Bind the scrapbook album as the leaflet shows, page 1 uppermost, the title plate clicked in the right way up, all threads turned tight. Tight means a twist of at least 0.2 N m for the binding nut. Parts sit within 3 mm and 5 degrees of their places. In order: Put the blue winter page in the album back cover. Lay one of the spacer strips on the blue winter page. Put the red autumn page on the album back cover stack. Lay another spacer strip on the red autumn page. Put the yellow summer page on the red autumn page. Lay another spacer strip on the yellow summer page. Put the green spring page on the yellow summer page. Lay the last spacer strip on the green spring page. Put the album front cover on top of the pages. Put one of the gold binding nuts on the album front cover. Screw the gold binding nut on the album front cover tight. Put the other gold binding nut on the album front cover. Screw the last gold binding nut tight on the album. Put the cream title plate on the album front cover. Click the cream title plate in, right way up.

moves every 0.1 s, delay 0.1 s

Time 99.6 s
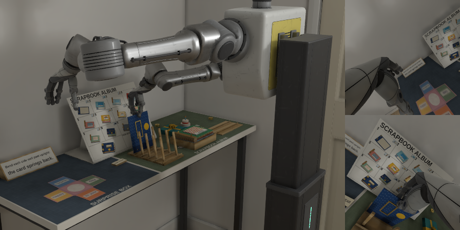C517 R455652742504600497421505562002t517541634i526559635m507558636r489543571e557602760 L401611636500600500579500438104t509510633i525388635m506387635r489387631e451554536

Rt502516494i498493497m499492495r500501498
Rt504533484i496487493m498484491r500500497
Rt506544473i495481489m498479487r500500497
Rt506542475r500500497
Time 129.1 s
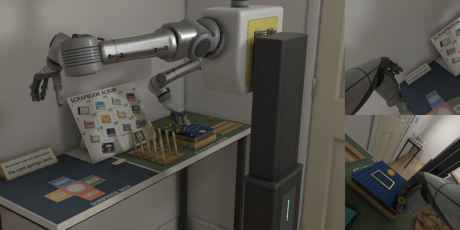C517 R501677764500600501572501431017t516535633i526567635m506569634r490544565e558587789 L385611649500600500579500438104t509510633i525388635m506387635r489387631e435554548

R501500501499559501500t501519493r500501497
R501500501499559501500t501519493e550501507
R502500501500559501500t501519493r500501498
R501500501500557501500t501519493
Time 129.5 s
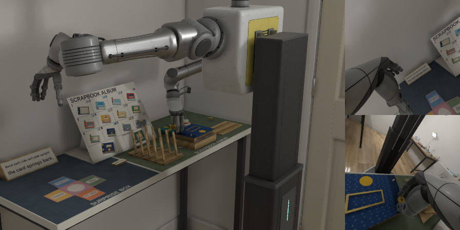C517 R501677764501600500504500400017t516535633i526567635m506569634r489545562e574588791 L385611649500600500579500438104t509510633i525388635m506387635r489387631e435554548

R501500501500555502500t501519494r499501499
R501501500501553502500t501518494i498490497e549510491
R501500500501552502500t501518494e551530478
R500500499500551502500t501518494
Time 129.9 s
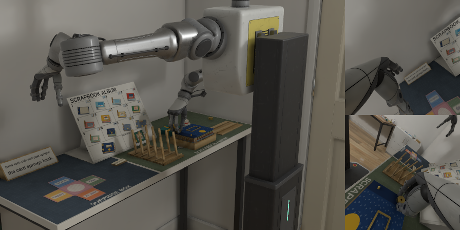C517 R501677764502600500423502436017t516535633i526567635m506569634r489546560e600592788 L385611648500600500579500438104t509510633i525388635m506387635r489387631e435555549

R500500499500554502500t501519494e543566445
R500500499501558502500t501519493i498491497
R500500501502560501500t501520493
R500500501502560501500t501520493i498492497
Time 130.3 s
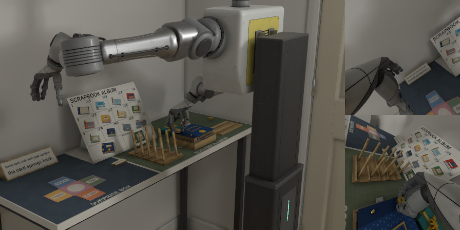C517 R501677763501600498400501500017t516534634i526566635m506568634r488546560e613613769 L385611649500600500579500438104t509510633i525388635m506387635r489387631e435555549

R500500501503559500500t501520493
R501500501502559499500t501520493e460548425
R501500501502560500500t501521493
R501500501502560499500t501520493e441525445
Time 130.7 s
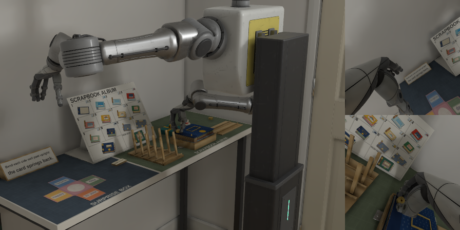C517 R501677764500600498436501577017t516534634i526566635m506568634r488546560e605639736 L385611648500600500579500438104t509510633i525388635m506387635r489387631e435555549

R501500501501559499500t501521493m500492497e436514459
R501500501501556499500t500515496i499494499m500494498
R501499500501546499500t500505499i500499500m500498500
R501500500501534498500t500500499i500501500m500501500e458498484
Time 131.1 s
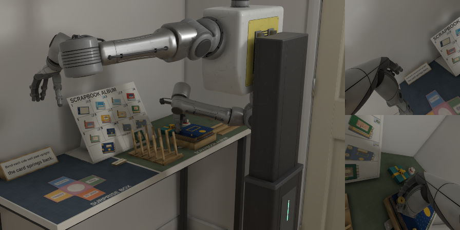C517 R501677764499600499517501599017t516534634i526566634m506568634r488546560e580646715 L385611649500600500579500438104t509510633i525388635m506387635r489387631e435555549

R502500500501518498500t500499500
Ri500501500m500501500
Ri500502500m500501500
Rt500498500i500504500m500503500
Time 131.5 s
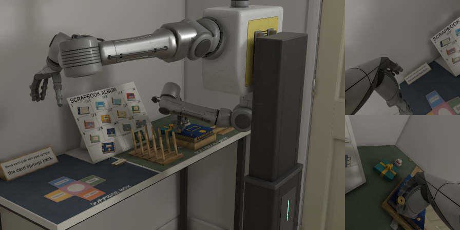C517 R501677764500600500546500589021t515532634i526567635m506569634r488546560e570646711 L385611649500600500579500438104t509510633i525388635m506387635r489387631e435555549

Rt500497500i500505500
R500499500t500497499i500503500
R500498500500497500500t500498500r500499503
R501496500500486500500i500501500m500501500r500499506
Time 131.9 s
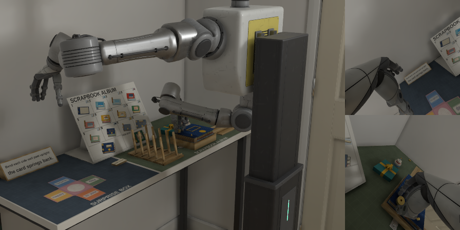C517 R501677764500600500546500589027t515529634i526572635m506572634r488546560e570646711 L385611649500600500579500438104t509510633i525388635m506387635r489387631e435555549

R502494500500473501500t500499501m500502501
R503493501500458501500i500502501r501499506e547499527
R503493501500447500500t500499500r501499505e558494540
R503496500499442500500e561486549
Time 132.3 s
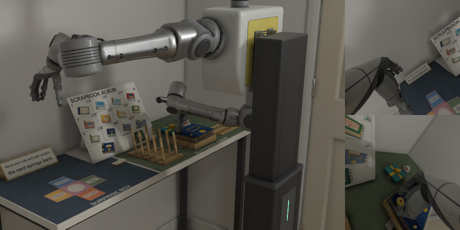C517 R501675764501600501500499600030t515528634i526574635m506574635r489544568e588645722 L385611649500600500579500438104t509510633i525388635m506387635r489387631e435555549

R502498500499441501500r500499503e559477555
R501499500499441501500
R501499500499441501500e543456569
R502498501499441501500
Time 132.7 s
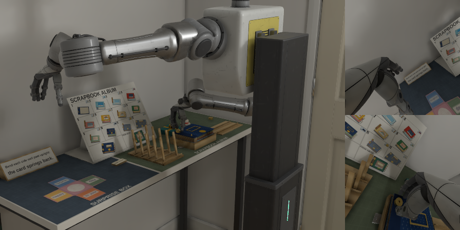C517 R501675764501600501423500564031t515527634i526574636m506574635r489543571e610632747 L385611649500600500579500438104t509510633i525388635m506387635r489387631e435555549

R502498501498441501500
R501499501498441501500
R501498502498443501500
R502497503498446500500
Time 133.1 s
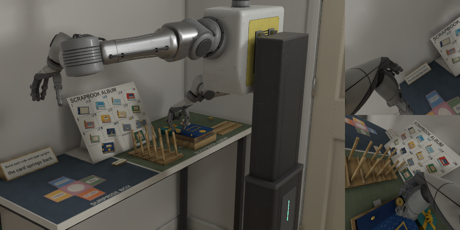C517 R501675763501600502402501482031t515527634i526574636m506574635r489543572e609603779 L385611649500600500579500438104t509510633i525388635m506387635r489387631e435555549

R502498504498449500500e453441544
R501497503498448500500e450465526
R499496500498445500500
R499496499499443499500
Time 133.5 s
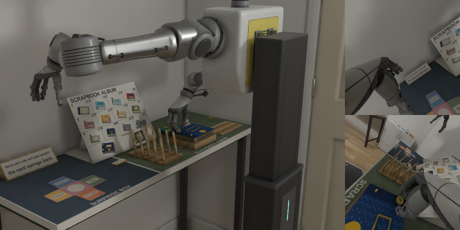C517 R502675765500600502434501424031t515527634i526574636m506574635r489543572e595587791 L385611649500600500579500438104t509510633i525388635m506387635r489387631e435555549

R499497499499442499500
R499497499499441499500
R499498499500441499500
R499498499501441498500e443497491
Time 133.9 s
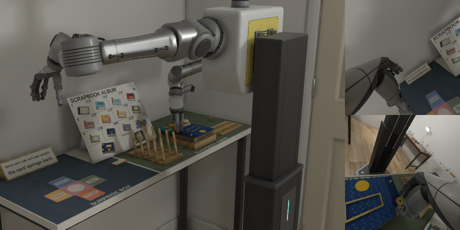C517 R501674764498600500524500403031t515527634i526574636m506574635r489543572e568588791 L385611649500600500579500438104t509510633i525388635m506387635r489387631e435555549

R499499499501441498500i500498500m500499500
R499500499501441499500t501504500i500495500m500496500
R500504499501441499500i500494500m500495500
R500505499501449499500t501504500i500495500m500495500
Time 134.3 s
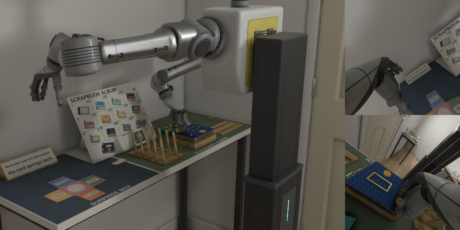C517 R501675764499600500590501456027t515529634i526571636m506572635r489543572e551587787 L385611649500600500579500438104t509510633i525388635m506387635r489387631e435554548

R500505499501461499500t501504500
R500504500501478500500t500502499i499498499m500499499
R500501500501493500500t500509498i499494498m500496498r500500498
R501500500500508500500t501516495i498490497m500492497r500500497e497499499
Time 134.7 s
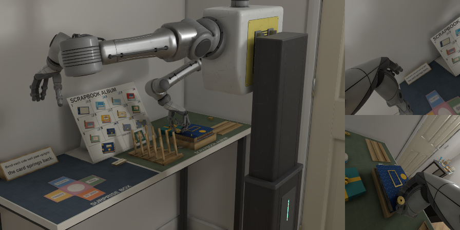C517 R501677764500600500600500502020t516532634i526569636m506568635r489543572e547587785 L385611649500600500579500438104t509510633i525388635m506387635r489387631e435554548

R501500501500520500500t501520493i498488496m500490496r500500497
R501500501500535500500t501518494m500492497r500500497
R501500501500549500500t501518494i498488496m500491496r500500497
R502500501500557501500t501518494i498487496r500500497
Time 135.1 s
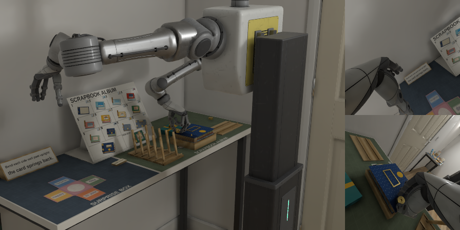C517 R501677764500600500597500474017t516535633i526568635m506567635r489543568e549587786 L385611649500600500579500438104t509510633i525388635m506387635r489387631e435554549

R502500501500559501500t501519494r500500497e535504509
R502500501500559501500t501519494r500501497
R501500501499559501500t501519494r500501497
R502500501499559501500t501518494i498489497r500501497e551501507
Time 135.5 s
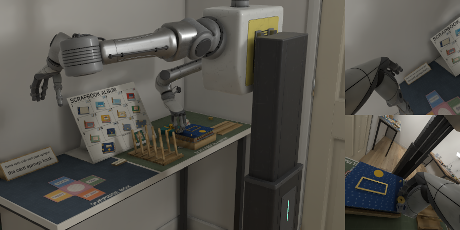C517 R501677764501600501534501406017t516534633i526567635m507567634r489544564e569589790 L385611649500600500579500438104t509510633i525388635m506387635r489387631e435554548

R502500501500559501500t501516495i498490497m500492497
R502500501500557501500t500515495m500493497r500501498
R502501501500556502500t500514496m500493498
R502501500500554502500t500513496i498491497m499494498r500502499e551514488
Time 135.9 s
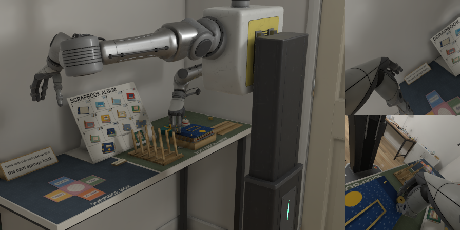C517 R501677764502600501461501408017t516534633i527567635m507567635r489545561e585589791 L385611649500600500579500438104t509510633i525388635m506387635r489387631e435555548

R502501500500552502500t500512496e551533475
R501500499501552502500t500512497i498492498
R501500498501555502500t500512496m500495498e541566442
R501500498501558502500t501515495i497491497m500494498
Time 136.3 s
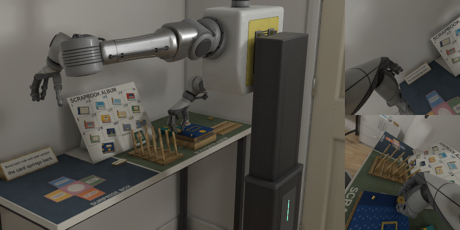C517 R501677764502600500408501462017t516534634i527567635m506566635r489547560e606600782 L385611649500600500579500438104t509510633i525388635m506387635r489387631e435555549

R501500500501560501500t501514496i498492498m500496499
R501500500502560501500t500512497i498493498m500497499
R501500500502560500500t500513496i498492497m500496498
R501500502502561499500t500512497i497494498m501495498
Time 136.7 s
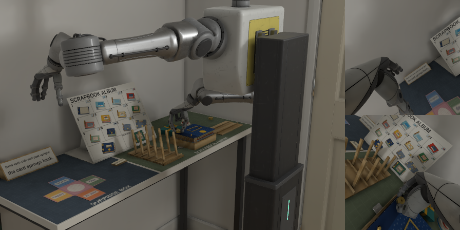C517 R501677763500600498410501544017t516533634i528566636m506567635r489547560e612630750 L385611649500600500579500438104t509510633i525388635m506387635r489387631e435555549

R502501503501560499500t500511497m501492497e447534432
R503501502501560499500t500513496i498495499m500491497e443520453
R503501501501560499500t500514496e439511467
R502500500501556499500t500510497i499497499m499495498
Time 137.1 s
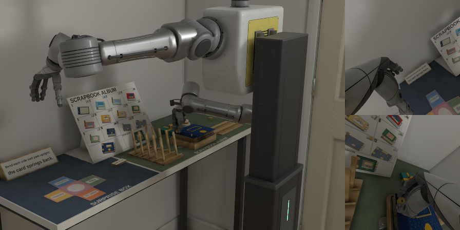C517 R501677764499600499477501597017t516533634i526564635m507568635r489547560e592645722 L385611649500600500579500438104t509510633i525388635m506387635r489387631e435555549

R502500500501545498500t500503500i500499500m500499500e447501476
R502500499501532498500t500499500i501501500m501501500
R503500499500517499500
Rt500499500i500501500m500501500
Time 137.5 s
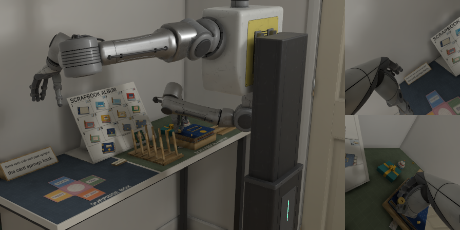C517 R501677764499600500542500591019t516532634i526565635m507569635r489547560e571646712 L385611649500600500579500438104t509510633i525388635m506387635r489387631e435555549

Rt500499500i500502500
Rt499496500i500504500m500504500
Rt499495500i499508500m500506500r500498504
Rt499497500i499509500m499506500r500499506
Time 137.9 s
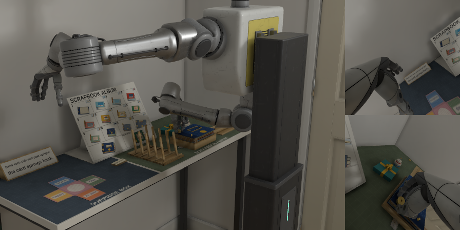C517 R501677764500600500547500589024t515529634i526568635m507571635r489547560e569646711 L385611649500600500579500438104t509510633i525388635m506387635r489387631e435555549

Ri499509500m499505500r500499506
R501499501500496500500i499506500r500499506
R501497501500485500500i500504500r500499505
R502494501500471500500i500500501m500499500r500499504e531501518
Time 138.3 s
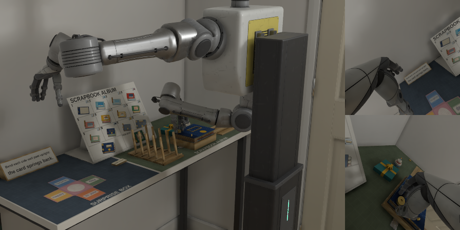C517 R501677764500600500545500590034t515527634i525577635m506577635r489545567e570646711 L385611649500600500579500438104t509510633i525388635m506387635r489387631e435555549

R503493500500456501500i501497500m500497500r500499502e549499530
R502493500500446501500e559493540
R502496500500442500500i500497500e561485548
R502498500499441501500e558475556
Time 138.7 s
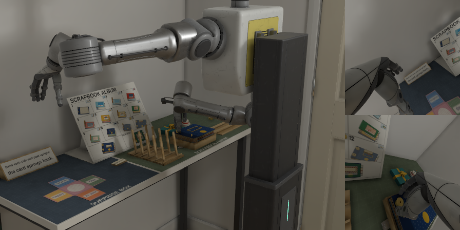C517 R501675764501600501476499597032t515527634i526575635m506574635r489543571e595643728 L385611649500600500579500438104t509510633i525388635m506387635r489387631e435555549

R502499500499441501500
R502499500499441501500
R501499501498441501500e529443577
R501498501498441501500
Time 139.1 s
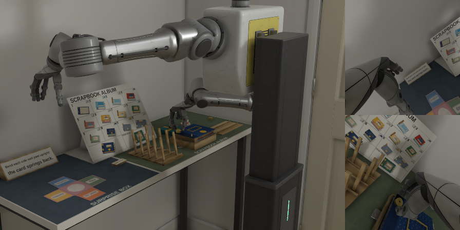C517 R501675764501600501410501544031t515527634i525574636m506574635r489543571e612625756 L385611649500600500579500438104t509510633i525388635m506387635r489387631e435555549

R501498501498441501500
R502498501498443501500
R502497503498446500500e460426559
R501497505499449500500
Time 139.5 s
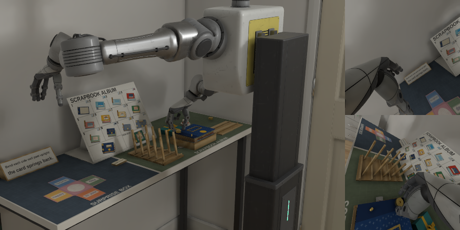C517 R501675763501600502405501469031t515527634i525574636m506574635r489543571e608602780 L385611649500600500579500438104t509510633i525388635m506387635r489387631e435555549

R500497503499449500500
R500497501498448499500
R499496499498445499500
R499496498498443499500
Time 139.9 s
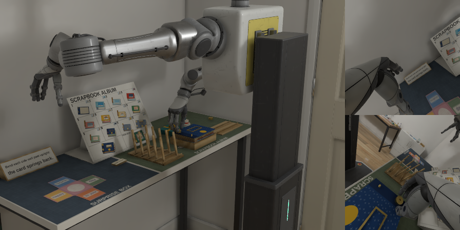C517 R502675765500600502452502412031t515527634i525574636m506574635r489543571e589585792 L385611649500600500579500438104t509510633i525388635m506387635r489387631e435555549

R499497498499442499500
R499498499500441499500
R499499499501441499500
R499499499501441499500i500499500e449498489
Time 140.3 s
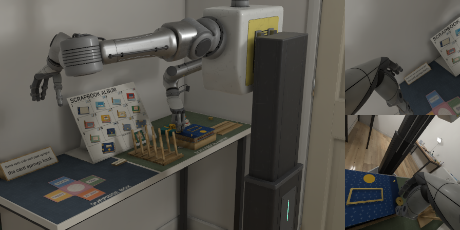C517 R501675764499600500535500406031t515527634i525574636m506574635r489543571e568587791 L385611649500600500579500438104t509510633i525388635m506387635r489387631e435554549

R499500499501441498500t501504500i500495500m500496500
R500503499501441499500
R500505499501449499500t501504500i500494500m500496500
R500505500501461499500t501504500m500496500
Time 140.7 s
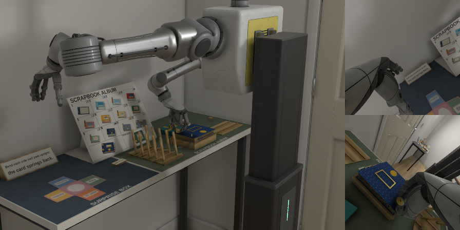C517 R501676764499600499594501466025t515530634i525570636m506571635r489543571e551586787 L385611649500600500579500438104t509510633i525388635m506387635r489387631e435554548

R500504500501477500500t500501500i500499500m501500500
R500501500501493500500t500506498i500496498m500498499r500500499
R501501500501508500500t501514495i499492497m500494497r500500497
R501501500500520500500t502520493i498489496m499491496
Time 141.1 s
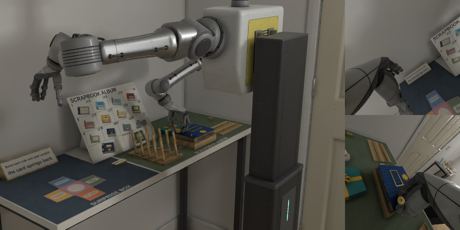C517 R501677764500600500600500502021t516532634i526569636m507569635r489543571e547586785 L385611649500600500579500438104t509510633i525388635m506387635r489387631e435554549

R501500500500535500500t501519494r500500497e510502503
R501500501500549501500t501519494i498489497m500492497r500500497
R502500501500557501500t501518494r500500497
R502500500499558501500t501518494m500492497r500500497
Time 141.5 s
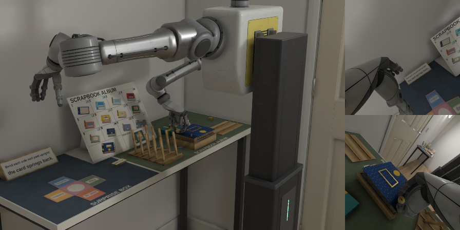C517 R501677764500600501584500446017t516535633i526567635m506568634r489543567e555588787 L385611649500600500579500438104t509510633i525388635m506387635r489387631e435554548

R502500500499559501500t501518494r500501497e540503509
R501501501500559501500t501519494r500501497
R501501501500559501500t501519494r500501497
R501501501500559502500t501518494r500501498e554498505
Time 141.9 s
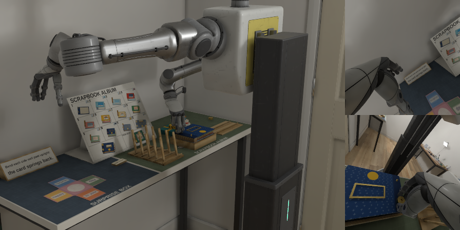C517 R501677764501600501513501401016t516535633i526567635m506568634r489544563e574589791 L385611649500600500579500438104t509510633i525388635m506387635r489387631e435554548

R501501501500558502500t501518494
R502501501500556502500t501518494r500501499
R501501501500553502500t501518494r499501499e551516487
R501501500500552502500t501518494e552536474
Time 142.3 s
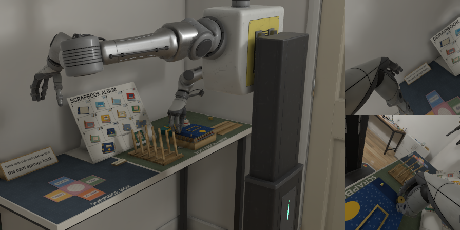C517 R501677764502600501443501418016t516535633i526567635m506568634r489545561e590588791 L385611649500600500579500438104t509510633i525388635m506387635r489387631e435555549

R501501499501552502500t501518494r500501499
R500501498501554502500t501518493e541567443
R500501499501558502500t500518493
R500501500501560501500t501519494
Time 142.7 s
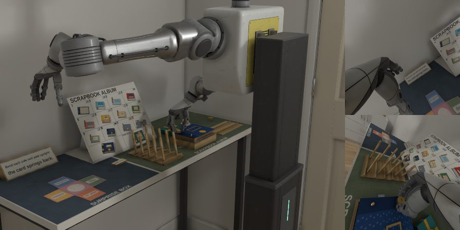C517 R501677764501600499402501481017t516534633i526567635m506567634r489547560e610607776 L385611649500600500579500438104t509510633i525388635m506387635r489387631e435555549

R500501500502560501500t500519494
R500501501502560500500t500519494
R501501503502561500500t500519494
R503501505502561499500t500518494i497492497m501488496e448534431
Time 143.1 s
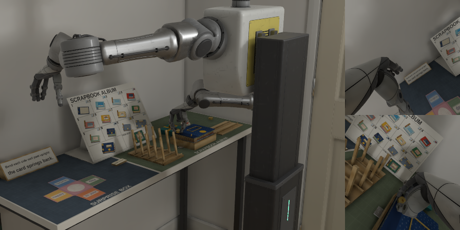C517 R501677762500600498422501562014t516536633i527564635m506569634r489547560e608636741 L385611648500600500579500438104t509510633i525388635m506387635r489387631e435555549

R503501503501560499500t500519494m500488496e443520452
R504501503501560499500t500519493e439511467
R504501502501557498500t500513496i499496499m500492498e438505470
R504501501501546498500t500504499i499500500m500499500e446501475
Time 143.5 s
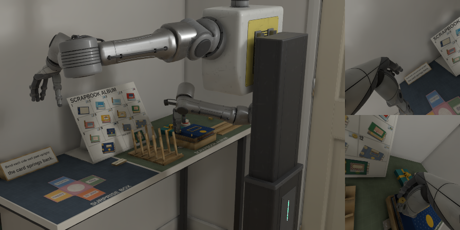C517 R500677764498600499498501600014t516535633i526561634m507568634r489547560e586646719 L385611649500600500579500438104t509510633i525388635m506387635r489387631e435555549

R504501499501532498500t500501500i500501500m500501500e462498483
R504501499500517499500t500500499i500502500m500501500
Rm500501500
Rt500499500i499501500m500501500
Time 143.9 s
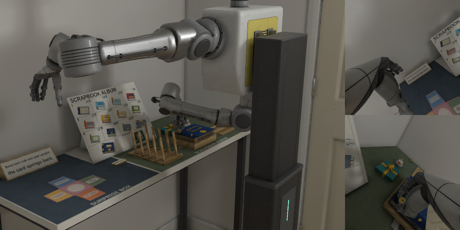C517 R500677764500600500545500589017t516534634i527564634m507570634r489547560e570646711 L385611649500600500579500438104t509510633i525388635m506387635r489387631e435555549

Rt500497500i499504500m500504500
Rt499497500i499504500m500506500
Rt500497500i500504500
R502499500500497500500t500499500m499504501
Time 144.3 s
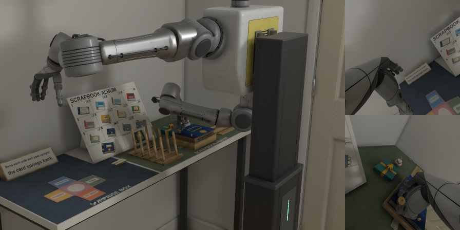C517 R501678764500600500546500589023t515531633i526567634m507573634r489547560e570646711 L385611649500600500579500438104t509510633i525388635m506387635r489387631e435555549

R502497500500485500500
R502495501500471500500
R503494501500457500500i500502500m500499500r500499503e547499529
R502494500500447500500t500499501i500503501m501498500r500497506e558493541
